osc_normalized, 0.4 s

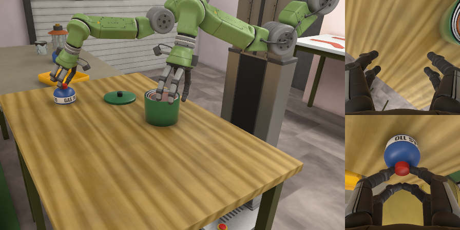R 606 -431 80, 28 -36 -89, 78 62 0, 24, tips 19 -20 146, 18 20 146, -18 5 140, -18 -7 141. L 453 92 161, 30 8 -95, -84 -46 -30, 99, tips 19 58 146, 18 -57 147, -18 -57 147, -18 58 147. Camera 970 698 490, -59 -68 -44, -77 64 4

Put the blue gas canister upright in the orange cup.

[0.000, 0.000, 0.000, 0.000, 0.000, 0.000, 0.85, 0.000, 0.016, -0.004, 0.000, -0.014, -0.004, 0.000, -0.002, 0.006, 0.000, 0.000, 0.000, 0.191, 0.346, 0.042, 0.037, -0.172, -0.004, -0.58, 0.000, 0.000, 0.000, 0.000, 0.000, 0.000, 0.000, 0.000, 0.000, 0.000, 0.000, 0.000]
